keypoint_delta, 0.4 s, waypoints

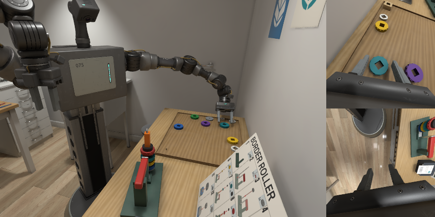R -363 224 527, 0 100 0, 100 0 -7, 45. L 389 512 999, -11 68 -72, -99 0 16, 64. Camera 1377, 0 40 92, 100 -1 0

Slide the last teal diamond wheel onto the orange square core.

R500500500 L501519501500501500500501500
